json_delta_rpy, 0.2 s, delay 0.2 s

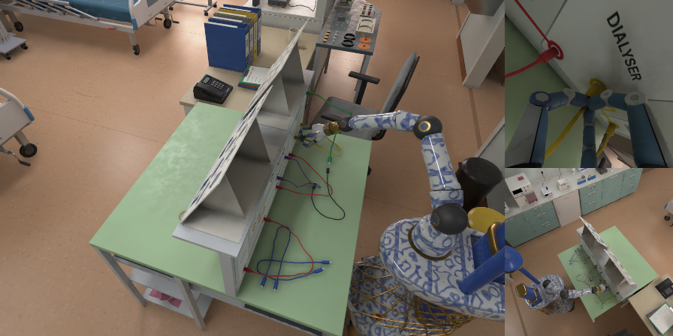R 669 -365 105, 77 -6 -64, 25 -89 38, 3, tips 0 -11 132, 6 4 127, -9 6 132. Base. Camera 524 792 1185, 21 -62 -75, -95 -32 0

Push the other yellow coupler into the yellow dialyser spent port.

{"arm": {"position": {"x": 4.5, "y": 0.4, "z": 0.5}, "grip": 0.00, "thumb": {"thumb_x": 0.0, "thumb_y": 2.4, "thumb_z": -1.5}, "index": {"index_x": -1.5, "index_y": -0.4, "index_z": -1.2}, "middle": {"middle_x": 1.6, "middle_y": -0.4, "middle_z": -1.8}}}
